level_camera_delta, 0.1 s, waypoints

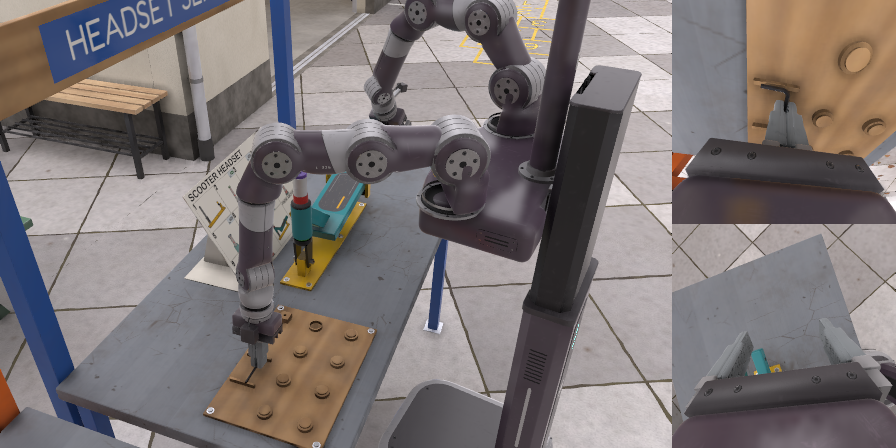R 166 797 1671, 26 84 47, 87 0 -49, 94. L -180 979 939, -4 99 -10, 93 0 -36, 5. Base. Camera 1008, -1 55 83, 100 1 0

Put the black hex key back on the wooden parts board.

R500500500 L500507499500500500495 B500500500
